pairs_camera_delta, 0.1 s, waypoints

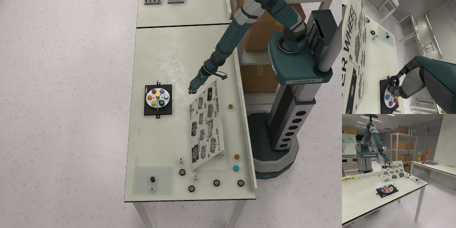R 120 -128 1732, -16 29 94, -74 60 -31, 18, tips 15 24 124, 15 68 125, 7 45 63. Base. Camera 2565, -6 -52 -85

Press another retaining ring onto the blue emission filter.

position x=-50 y=+5 z=+66 rotation rx=+0.5 ry=+2.1 rz=+4.6 grip=-16 thumb thumb_x=+1 thumb_y=+7 thumb_z=-2 index index_x=+1 index_y=-8 index_z=-2 middle middle_x=+0 middle_y=+0 middle_z=+1 | base forward=+0 left=+0 turn_left=+0.0
